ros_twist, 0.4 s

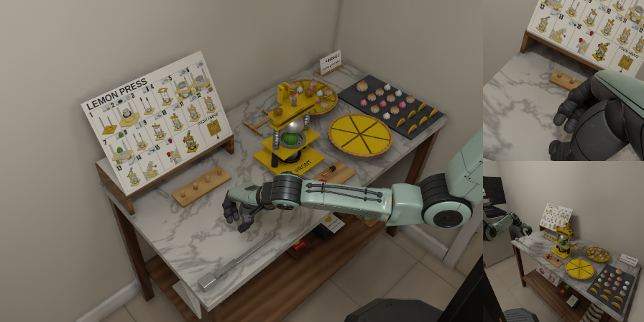R 640 -131 120, 15 7 -99, 56 -83 3, 22, tips 20 36 147, 30 77 149, 8 77 149, -13 48 79. Base. Camera 604 616 1116, 2 -70 -71, -100 -2 -1

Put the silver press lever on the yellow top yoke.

twist: {linear: {x: 0.048, y: 0.147, z: -0.121}, angular: {x: 0.11, y: -0.07, z: 0.25}}
gripper: {position: 0.027}
thumb: {thumb_x: 0.000, thumb_y: 0.000, thumb_z: 0.000}
index: {index_x: 0.000, index_y: 0.000, index_z: 0.000}
middle: {middle_x: 0.000, middle_y: 0.000, middle_z: 0.000}
ring: {ring_x: 0.000, ring_y: 0.000, ring_z: 0.000}
cmd_vel: {linear: {x: 0.000, y: 0.000}, angular: {z: 0.000}}
